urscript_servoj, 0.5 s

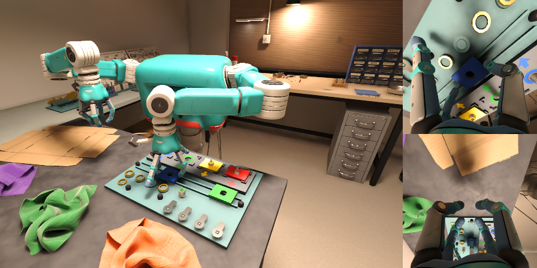R joints 98 47 -62 100 102 -102 -49, 446 -123 952, 1 -1 -100, -58 82 -1, 33, tips 0 -23 123, 23 0 123, 0 23 123, -23 0 123. L joints 87 48 -68 97 -89 92 -33, 487 153 847, 1 0 -100, -17 -99 0, 68, tips 0 41 124, 90 0 113, 0 -41 123, -94 0 110. Torso joints 306. Base. Camera 919 432 1221, -83 -33 -46, -36 93 -3
servoj([1.7061, 0.8220, -1.0891, 1.7519, 1.7776, -1.7734, -0.8605]) # right
rq_move(189) # right
set_thumb([0.000, -0.023, 0.123]) # right
set_index([0.023, 0.000, 0.123]) # right
set_middle([0.000, 0.023, 0.123]) # right
set_ring([-0.023, 0.000, 0.123]) # right
servoj([1.5143, 0.8330, -1.1842, 1.6960, -1.5474, 1.6128, -0.5686]) # left
rq_move(117) # left
set_thumb([0.000, 0.041, 0.124]) # left
set_index([0.090, 0.000, 0.113]) # left
set_middle([0.000, -0.041, 0.123]) # left
set_ring([-0.094, 0.000, 0.110]) # left
set_torso([0.306])
set_base([0.000, 0.000, 0.0000])

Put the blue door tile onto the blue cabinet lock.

servoj([1.4912, 0.8256, -1.1976, 1.6967, -1.5718, 1.5908, -0.5681]) # left
set_index([0.094, 0.000, 0.110]) # left
set_ring([-0.097, 0.000, 0.107]) # left
